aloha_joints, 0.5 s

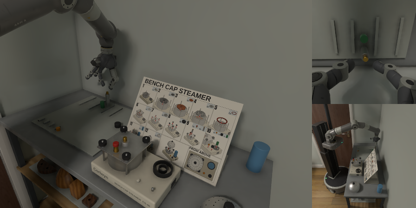R joints -25 62 27 60 -44 73 -84, 612 455 943, -3 4 -100, -40 91 5, 36, tips 0 -31 176, 30 123 159, 0 28 178, -30 124 157. Torso joints 833. Base. Camera 282 -511 1342, 51 73 -45, 84 -54 7
[-0.434, 1.087, 0.473, 1.054, -0.767, 1.275, -1.474, 0.24, 0.000, -0.031, 0.176, 0.030, 0.123, 0.159, 0.000, 0.028, 0.178, -0.030, 0.124, 0.157, 0.833, 0.000, 0.000, 0.000]

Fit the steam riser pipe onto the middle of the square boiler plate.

[-0.448, 1.120, 0.471, 1.013, -0.765, 1.271, -1.467, 0.23, 0.000, -0.031, 0.175, 0.030, 0.125, 0.156, 0.000, 0.029, 0.178, -0.030, 0.124, 0.157, 0.833, 0.000, 0.000, 0.000]
